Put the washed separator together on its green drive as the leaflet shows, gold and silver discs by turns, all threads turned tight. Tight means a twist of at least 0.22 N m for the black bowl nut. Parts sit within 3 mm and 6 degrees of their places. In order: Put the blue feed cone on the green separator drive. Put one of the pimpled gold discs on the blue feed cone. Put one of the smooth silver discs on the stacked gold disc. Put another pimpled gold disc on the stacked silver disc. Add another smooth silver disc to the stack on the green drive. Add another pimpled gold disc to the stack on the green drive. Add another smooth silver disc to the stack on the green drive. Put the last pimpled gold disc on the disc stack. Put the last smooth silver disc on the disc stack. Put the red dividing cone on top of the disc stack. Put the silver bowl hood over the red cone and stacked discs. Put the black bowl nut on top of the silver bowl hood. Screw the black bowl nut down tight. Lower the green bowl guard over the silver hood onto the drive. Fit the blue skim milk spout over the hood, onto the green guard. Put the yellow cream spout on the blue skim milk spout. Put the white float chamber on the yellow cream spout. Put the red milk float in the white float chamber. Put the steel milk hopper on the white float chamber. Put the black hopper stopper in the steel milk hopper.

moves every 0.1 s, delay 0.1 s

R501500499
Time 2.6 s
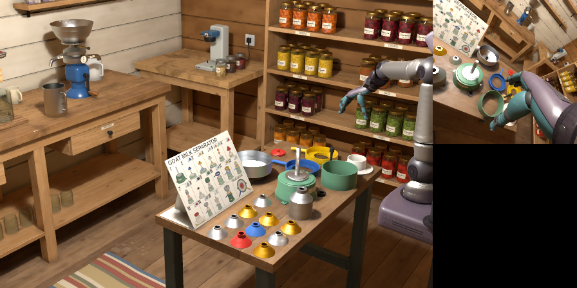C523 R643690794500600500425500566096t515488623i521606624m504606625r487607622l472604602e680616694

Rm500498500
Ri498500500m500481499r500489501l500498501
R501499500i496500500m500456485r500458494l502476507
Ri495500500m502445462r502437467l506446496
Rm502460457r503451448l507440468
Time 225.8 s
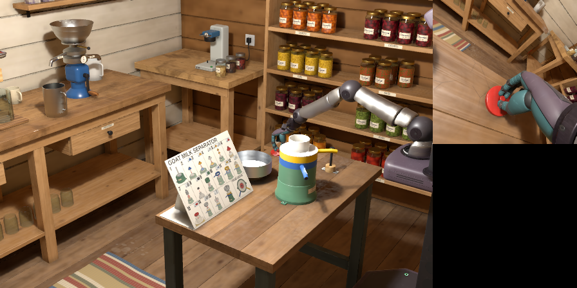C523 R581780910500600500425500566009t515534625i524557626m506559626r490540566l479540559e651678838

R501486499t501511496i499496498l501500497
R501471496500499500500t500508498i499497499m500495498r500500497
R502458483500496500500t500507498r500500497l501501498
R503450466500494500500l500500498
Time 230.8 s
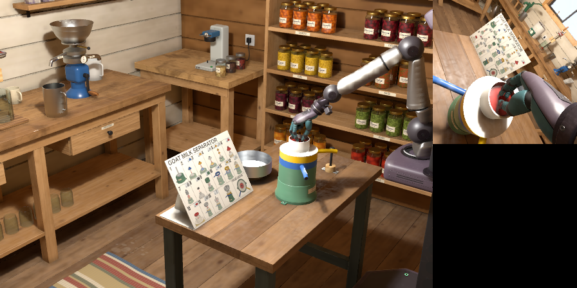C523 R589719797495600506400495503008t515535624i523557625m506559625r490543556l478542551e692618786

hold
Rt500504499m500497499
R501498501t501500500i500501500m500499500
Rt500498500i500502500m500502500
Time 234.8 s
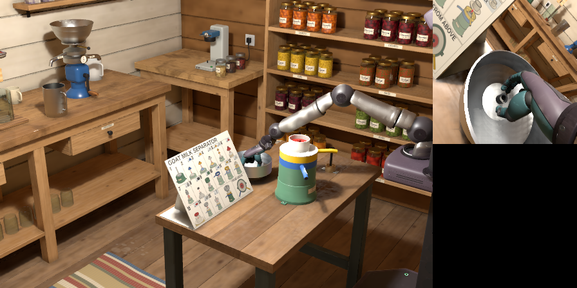C523 R541779843500600500402500520039t515520624i523574625m506574626r490540566l479539560e637676816

R501499500
hold
Rt500505500i500495500m500493500
Rt500512500i500489500m500487500
Ri500489500m500487499
Rt500510500i500489500m500494499
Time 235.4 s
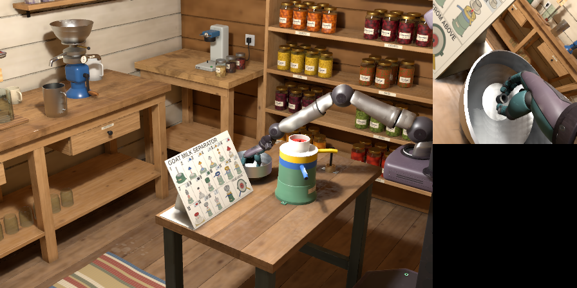C523 R541779843500600500402500520023t515527624i523566625m507565626r490540566l479539560e637676816

Rt500498500i500495500m500499499
Rt500503499i500499500m500496499
Rt501513496i499496498m499492497r500501498l500501498
Rt502519494i499493497m499490496r500500497l501500497
R501496500r500500497l501500497
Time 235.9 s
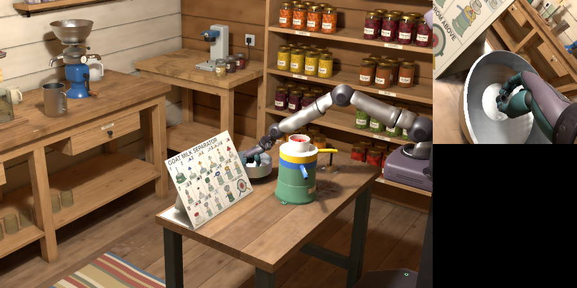C523 R541779843500600500402500520017t515530624i524561625m506563626r490540565l479539558e637676816

R501484501i499492497m500490496r500500497l501500497
R501467501r500500497
R501444501t502520493i498491497m500488495r500500497l500500498
R502428499501498500500t502522492i498491497m499487495r500500497l500500498
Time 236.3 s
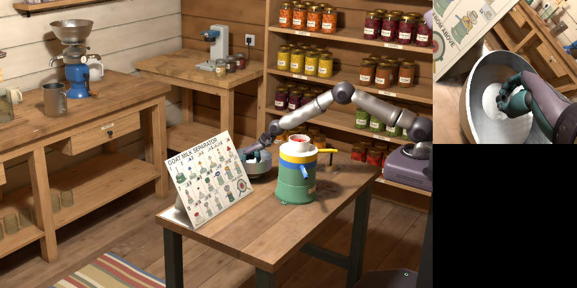C523 R541773843500600500402500520016t516531624i524561625m506563625r490540561l479539555e638673815

R502420499t502525491i498489496m499486494l500500498
R504419496500497500500r500501497l500501498
R511422491500497500500
R518424484500496500500l500501499
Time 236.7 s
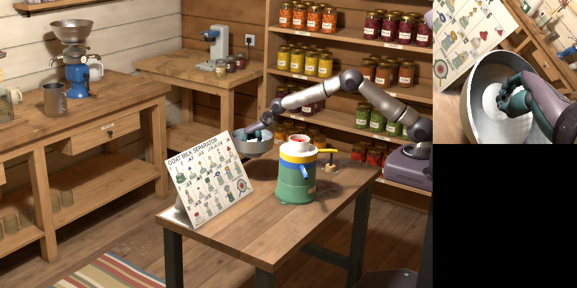C523 R542745842500600500401500517015t516531624i524561625m506562626r490540558l479540552e644658812

R528430475500496500500e533452479
R536437467499496500500t501524491r499501499l500501499
R542444461499496500500
R546448459500496499500
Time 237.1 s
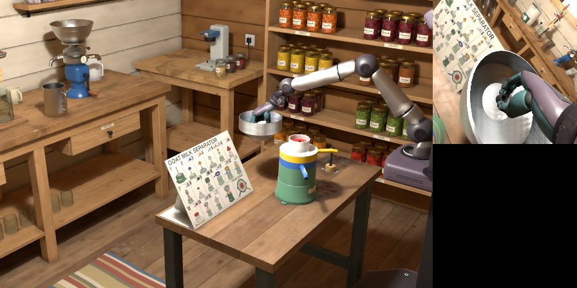C523 R552721833499600500401499512015t516531624i524561625m506562626r490541557l478541551e656641805

R547452456500496499500r500502499
R549454455500496499500
R551460454500496500500
R552468452500497500500
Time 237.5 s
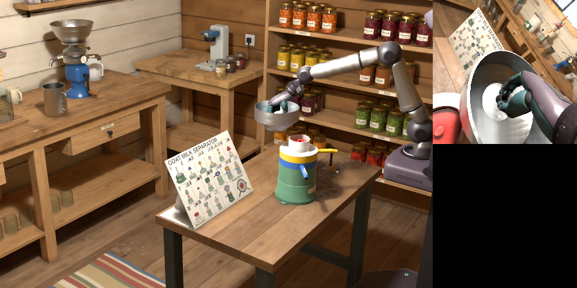C523 R568704817500600500400500507015t515531624i524561625m506562626r490543556l478541551e675625795

R551486453500497500500
R547504456
R533518470499498499500
R518522484
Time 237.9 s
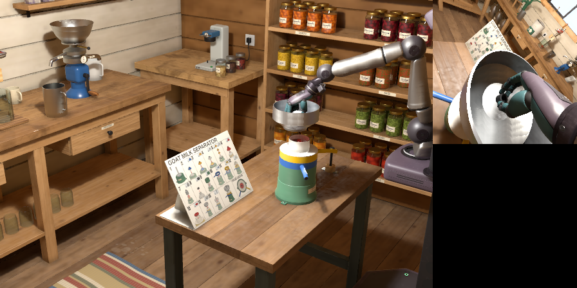C523 R586701800499600501400499504015t515531624i524561625m506562626r490543556l478541551e694618787

R507516495
hold
hold
hold
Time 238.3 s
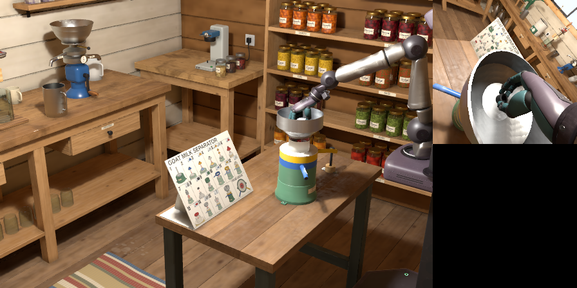C523 R589706798500600500400500503015t515531624i524561625m506562626r490543556l478541551e696617786

hold
hold
hold
hold
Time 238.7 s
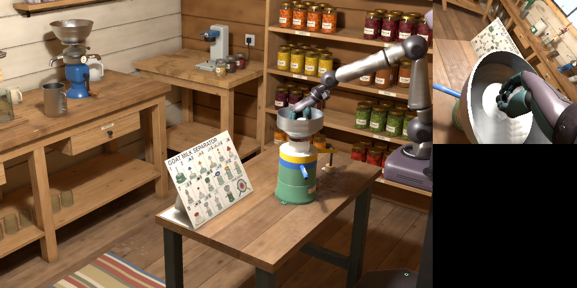C523 R589706798500600500400500503015t515531624i524561625m506562626r490543556l478541551e696617786

hold
R502503500502500501500
R503508499504500501500
R503510498
R502508499
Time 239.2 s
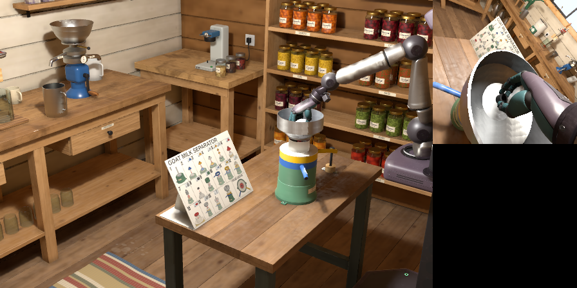C523 R589708798499600503400499503015t515531624i524561625m506562626r490543556l478541551e695617786

R502507500
R502506500
hold
hold
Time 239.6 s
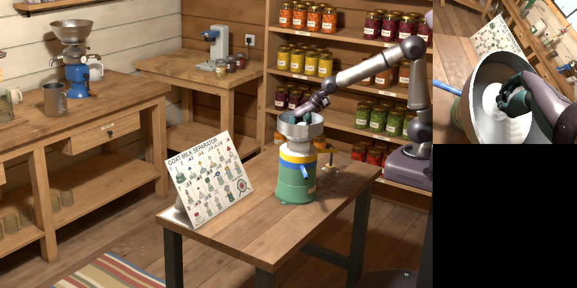C523 R589712797499600503400499503015t515531624i524560625m506562626r490543556l478541551e694618786

hold
hold
R501499501t500512496i499494498m500493497
R501498501t499500500i500499500m500499500
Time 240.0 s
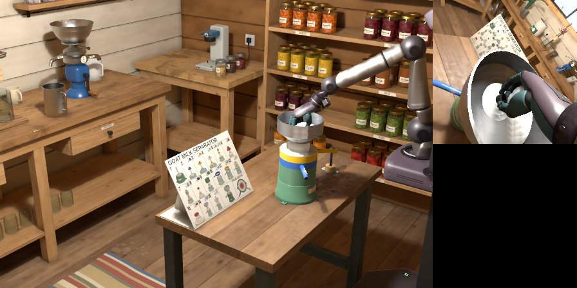C523 R589712797499600503400499503015t515531624i524561625m506562626r490543556l478541551e694618786

Rt500498500i500502500m500502500
R502497500t500497500i500505500m500504500
Rt500491500i500511500m500511499r500499502l500499501
R502496500t500490499i500511500r500496503l501497503
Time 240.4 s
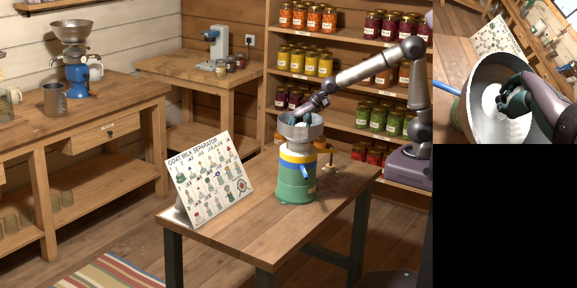C523 R589711797499600503400499503023t515528624i524564625m506566626r490543556l478541551e694618786

R501486500t500493500r500499505l501498505
R501471500t500498500m500502500r500499504
R502450500500498500500r500501505
R502435501500497500500l500500502
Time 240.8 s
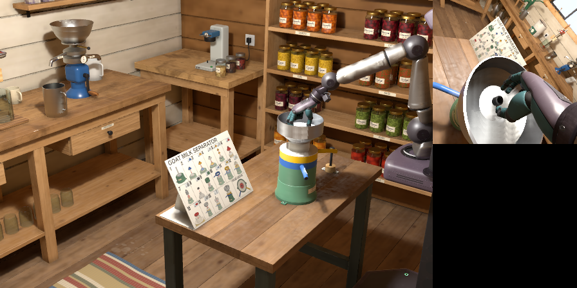C523 R589705797499600503400499503040t515519624i524574625m506574625r490541561l479539556e696617785

R502425501500494500500m500499500r500500503
R504425503500491500500r500500502l500500502
R514436514500489500500
R525453529499488500500r500499501l501500502
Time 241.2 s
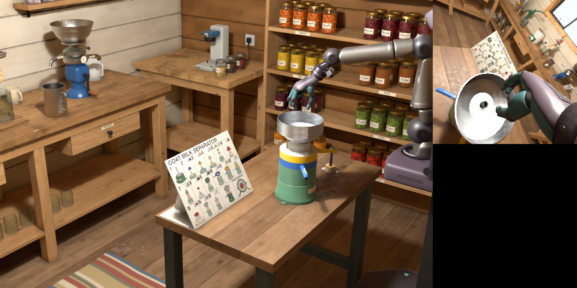C523 R590676799499600504400499493039t515520624i524574625m506574625r490541565l478539558e704616784

R535486542499487500500r500499501
R539516548499486500500
R541538549499485499500
R541544549499485500500
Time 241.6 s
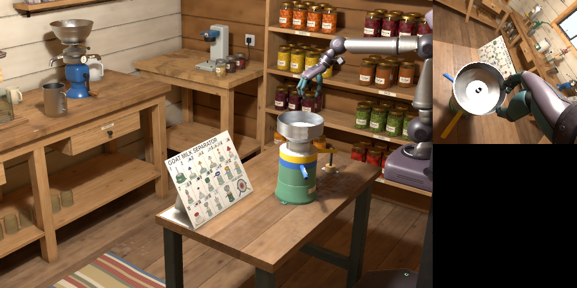C523 R601676813499600502402499479039t515520624i524574625m506574625r490540566l479539560e708616784

R541546549500484500500
R540546549500484500500
R540546549500484499500
R540546549500484499500
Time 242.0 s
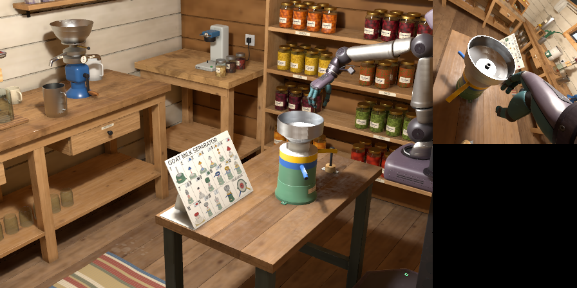C523 R616692830498600501408499460039t515520624i524574625m506574625r490540566l479539560e705616787

R540546548500484499500e472509532
R540547547500484500500e471512537
R537551544500485500500
R533556540500486500500
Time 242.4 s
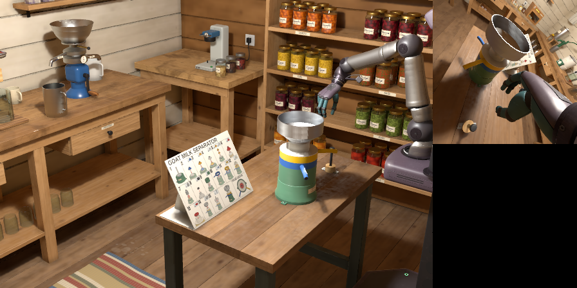C523 R630710848499600501418499443039t515520624i524574625m506574625r490540566l479539560e695619798

R526563531500487499500
R520568522500488499500
R512567512500489499500
R506562506500491500500
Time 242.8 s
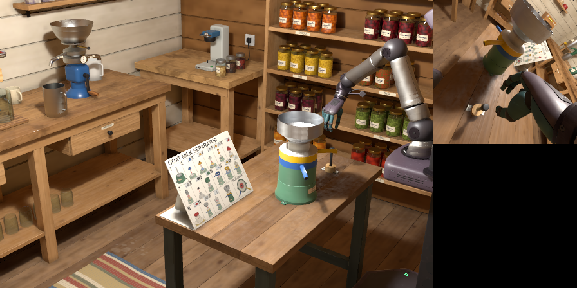C523 R639733859500600500428499430039t515520624i524574625m506574625r490540566l479539560e686627815

R502548502501494500500
R501534499e487516516
R501518499501499500500
hold
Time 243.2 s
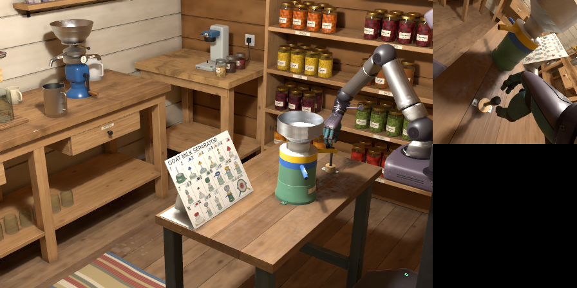C523 R639750860500600500433500425039t515520624i524574625m506574625r490540566l479539560e680635826

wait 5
R500499499
hold
hold
R501506499
R501513499
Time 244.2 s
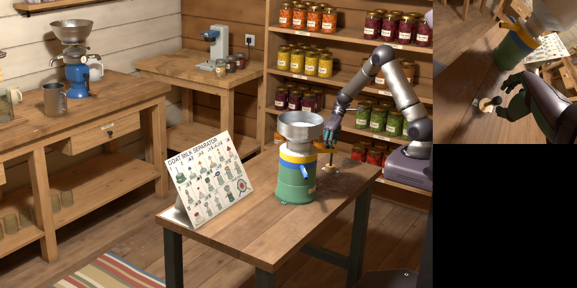C523 R639751860500600500433500425039t515520624i524574625m506574625r490540566l479539560e679636827

R501516499
R501514500
R501509500
hold
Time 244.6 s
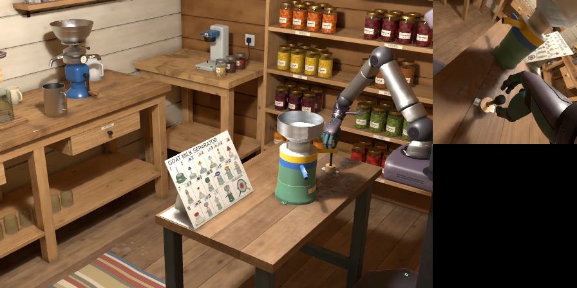C523 R639756859500600500434500425039t515520624i524574625m506574625r490540566l479539560e678638829

hold
hold
Rt500506500i499495500m500494500
Rt500512500i499489500m500488500
Rt500511500i500489500m500488500
